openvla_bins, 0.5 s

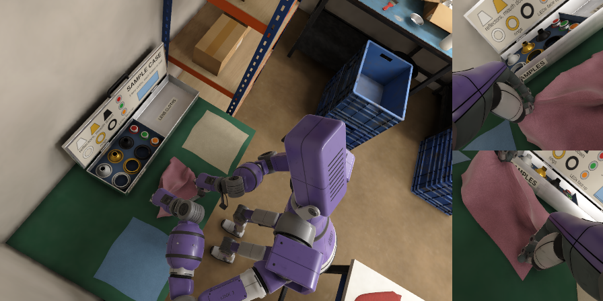R -116 170 1195, -28 37 89, -86 -50 -6, 0, tips 13 52 121, 23 44 123, 4 56 125, -13 47 122. L -249 198 1065, -29 34 90, 81 58 4, 0, tips 17 -49 120, 22 -62 125, 4 -53 124, -12 -56 122. Base. Camera 1175, 25 -38 -89

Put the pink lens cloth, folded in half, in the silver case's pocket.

143 129 132 128 128 128 0 128 128 128 128 128 128 128 128 128 128 128 128 128 128 128 128 128 128 0 128 128 128 128 128 128 128 128 128 128 128 128 128 128 128
